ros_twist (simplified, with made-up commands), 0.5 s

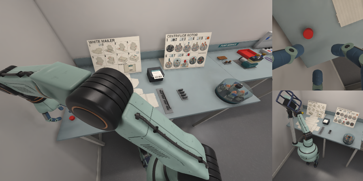R 355 509 1010, 0 1 -100, -87 -49 0, 49, tips 0 -33 146, 28 16 146, -28 16 147. Base. Head -17 53. Camera 45 188 1477, 57 -18 -80, -29 -96 0

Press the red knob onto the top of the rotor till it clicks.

twist: {linear: {x: 0.029, y: 0.035, z: -0.090}, angular: {x: 0.00, y: 0.00, z: 0.00}}
gripper: {position: 0.031}
thumb: {thumb_x: 0.000, thumb_y: 0.017, thumb_z: -0.005}
index: {index_x: -0.023, index_y: -0.014, index_z: -0.007}
middle: {middle_x: 0.024, middle_y: -0.013, middle_z: -0.007}
cmd_vel: {linear: {x: 0.000, y: 0.000}, angular: {z: 0.000}}
head: {pan: 0.00, tilt: 0.00}
